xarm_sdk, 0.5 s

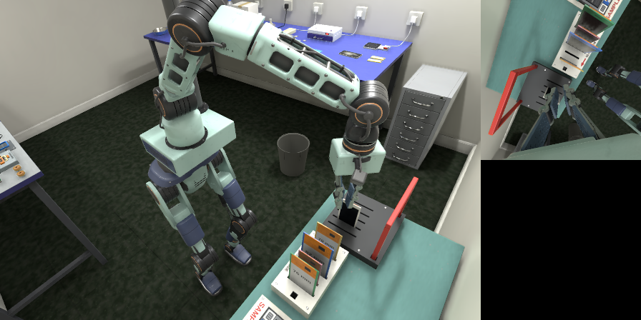R 572 95 180, 0 0 -100, -70 -71 0, 14. Base. Camera 733 -361 746, -57 47 -67, 71 70 -10
arm.set_servo_cartesian([571.6, 95.0, 180.1, 179.8, -0.1, -44.8])
arm.set_gripper_position(86)
base.move(0.0, 0.0, 0.0)

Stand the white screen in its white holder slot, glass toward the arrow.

arm.set_servo_cartesian([567.8, 158.8, 151.2, 180.0, 0.0, 1.7])
